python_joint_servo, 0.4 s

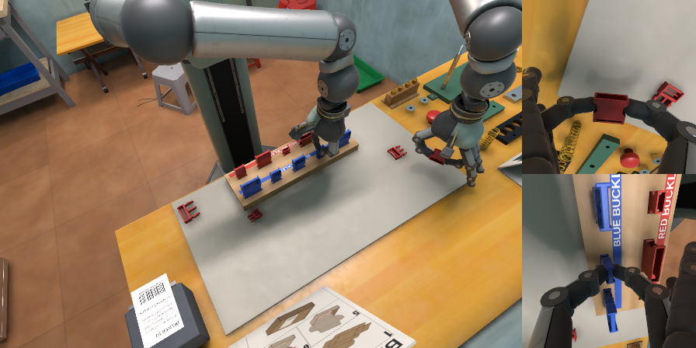R joints 107 -1 -111 89 -69 27 -1, 453 67 69, -17 1 -99, -99 -2 17, 0, tips 0 -9 144, 23 87 141, 0 8 147, -23 77 146. L joints 104 31 -116 72 -76 16 153, 639 273 66, 1 1 -100, -92 -38 -1, 28, tips 0 25 128, 23 -80 144, 0 -21 130, -23 -84 143. Torso joints 655. Base. Camera 841 -244 646, -56 20 -80, 48 87 -12
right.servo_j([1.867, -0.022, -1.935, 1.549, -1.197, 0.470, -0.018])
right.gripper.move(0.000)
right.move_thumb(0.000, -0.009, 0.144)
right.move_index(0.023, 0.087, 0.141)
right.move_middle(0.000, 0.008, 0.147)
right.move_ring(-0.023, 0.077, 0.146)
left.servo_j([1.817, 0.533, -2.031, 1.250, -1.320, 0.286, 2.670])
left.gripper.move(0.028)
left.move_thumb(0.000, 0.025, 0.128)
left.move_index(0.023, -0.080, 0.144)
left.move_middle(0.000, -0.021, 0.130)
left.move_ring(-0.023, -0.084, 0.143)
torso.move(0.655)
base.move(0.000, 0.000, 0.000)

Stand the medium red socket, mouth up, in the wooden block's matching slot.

right.servo_j([1.873, -0.023, -1.931, 1.549, -1.201, 0.476, -0.017])
right.gripper.move(0.003)
right.move_thumb(0.000, -0.012, 0.144)
right.move_middle(0.000, 0.010, 0.146)
left.servo_j([1.896, 0.573, -2.004, 1.420, -1.274, 0.367, 2.738])
left.gripper.move(0.013)
left.move_thumb(0.000, 0.017, 0.124)
left.move_index(0.023, -0.081, 0.144)
left.move_middle(0.000, -0.007, 0.124)
left.move_ring(-0.023, -0.088, 0.140)
